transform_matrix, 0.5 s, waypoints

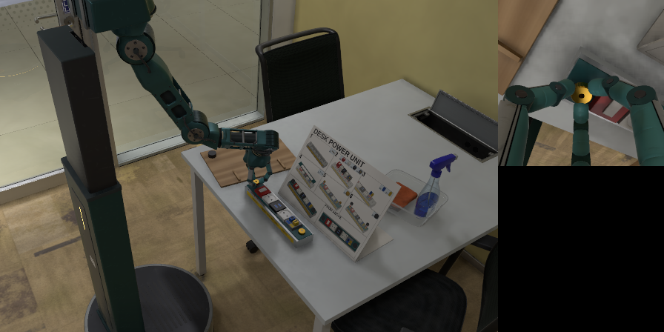R 456 -94 64, 1 1 -100, -3 -100 -1, 19, tips 0 -17 152, 16 9 151, -16 9 152. Base. Camera -441 -1307 1323, 45 64 -62, 83 -56 2
matrix: 0.999 -0.030 0.014 0.456 -0.030 -0.999 0.010 -0.094 0.013 -0.010 -1.000 0.064; gripper: 0.019; thumb: 0.000 -0.017 0.152; index: 0.016 0.009 0.151; middle: -0.016 0.009 0.152
base: 0.000 0.000 0.000

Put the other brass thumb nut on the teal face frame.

matrix: 0.999 -0.031 0.014 0.456 -0.031 -0.999 0.009 -0.093 0.014 -0.009 -1.000 0.055; gripper: 0.004; thumb: 0.000 -0.005 0.146; index: 0.003 0.001 0.144; middle: -0.001 0.000 0.143
